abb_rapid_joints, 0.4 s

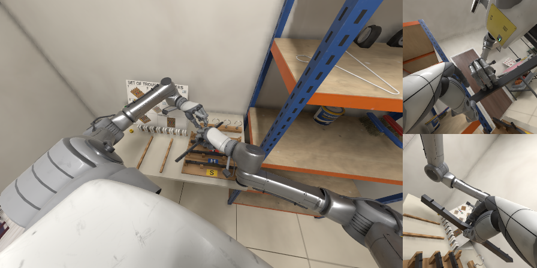R joints 52 22 -85 111 -8 -22 60, 418 242 1099, 13 62 -78, 10 77 63, 6, tips 17 40 134, 24 61 135, 7 61 135, -12 61 131. L joints 16 54 -8 95 142 -86 -78, 485 271 1113, -11 -75 -65, 9 64 -76, 23, tips 15 -23 122, 17 -78 123, 7 -48 74, -11 -45 66. Torso joints 901. Base. Head 33 51. Camera 120 44 1594, 53 34 -78, 55 -84 0
T_ROB_R: MoveAbsJ [52.0,22.2,-84.9,111.1,-8.3,-21.8,60.1], vmax, fine, tool0;
T_ROB_R: g_MoveTo 5.6;
T_ROB_R: Set_thumb [16.8,39.7,134.1];
T_ROB_R: Set_index [24.5,61.4,134.9];
T_ROB_R: Set_middle [6.5,61.5,134.8];
T_ROB_R: Set_ring [-11.7,60.6,131.4];
T_ROB_L: MoveAbsJ [16.0,53.7,-7.7,94.9,141.7,-85.8,-78.0], vmax, fine, tool0;
T_ROB_L: g_MoveTo 23.3;
T_ROB_L: Set_thumb [15.2,-23.4,121.9];
T_ROB_L: Set_index [17.1,-78.1,123.3];
T_ROB_L: Set_middle [6.9,-47.7,73.8];
T_ROB_L: Set_ring [-10.6,-45.0,66.5];
Set_torso [900.8];
Set_base [0.0,0.0,0.0];
Set_head [33.1,50.9];

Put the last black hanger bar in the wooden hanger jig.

T_ROB_R: MoveAbsJ [54.8,19.0,-85.0,107.6,-2.2,-34.3,64.3], vmax, fine, tool0;
T_ROB_R: g_MoveTo 0.0;
T_ROB_R: Set_thumb [16.8,54.2,129.1];
T_ROB_R: Set_index [23.5,54.3,132.2];
T_ROB_R: Set_middle [6.3,58.1,133.3];
T_ROB_R: Set_ring [-11.6,58.2,130.6];
T_ROB_L: MoveAbsJ [-1.2,63.0,1.7,103.7,141.2,-69.6,-77.0], vmax, fine, tool0;
T_ROB_L: g_MoveTo 23.7;
T_ROB_L: Set_thumb [15.4,-22.4,122.1];
T_ROB_L: Set_index [17.1,-78.8,123.4];
T_ROB_L: Set_middle [6.9,-47.0,79.4];
T_ROB_L: Set_ring [-10.6,-43.2,71.1];
Set_torso [899.6];
